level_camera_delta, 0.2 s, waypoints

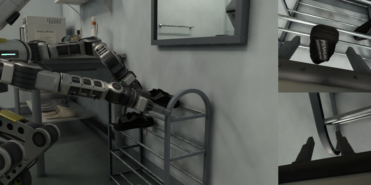R 95 232 978, 91 38 20, -21 0 98, 52. L -5 207 1157, 55 78 30, -48 0 88, 110. Camera 778, 0 16 99, 100 0 0

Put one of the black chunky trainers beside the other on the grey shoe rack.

R509504502500500501500 L510514505500500500500
